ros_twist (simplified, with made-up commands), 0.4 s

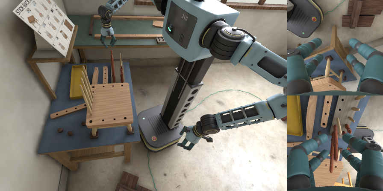R 352 -429 991, 0 1 -100, -100 0 0, 26, tips 19 -21 131, 19 21 131, -19 21 131, -19 -21 131. L 197 380 864, 15 -15 -98, 71 71 0, 50, tips 19 33 131, 19 -33 131, -19 -33 131, -19 33 131. Base. Camera 580 531 1595, -33 -54 -77, -90 43 9

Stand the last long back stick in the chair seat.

right_twist: {linear: {x: -0.020, y: -0.019, z: -0.077}, angular: {x: 0.00, y: 0.00, z: 0.00}}
right_gripper: {position: 0.026}
right_thumb: {thumb_x: 0.000, thumb_y: 0.000, thumb_z: 0.000}
right_index: {index_x: 0.000, index_y: 0.000, index_z: 0.000}
right_middle: {middle_x: 0.000, middle_y: 0.000, middle_z: 0.000}
right_ring: {ring_x: 0.000, ring_y: 0.000, ring_z: 0.000}
left_twist: {linear: {x: -0.001, y: -0.001, z: 0.001}, angular: {x: 0.00, y: 0.00, z: 0.00}}
left_gripper: {position: 0.049}
left_thumb: {thumb_x: 0.000, thumb_y: 0.000, thumb_z: 0.000}
left_index: {index_x: 0.000, index_y: 0.000, index_z: 0.000}
left_middle: {middle_x: 0.000, middle_y: 0.000, middle_z: 0.000}
left_ring: {ring_x: 0.000, ring_y: 0.000, ring_z: 0.000}
cmd_vel: {linear: {x: 0.000, y: 0.000}, angular: {z: 0.000}}
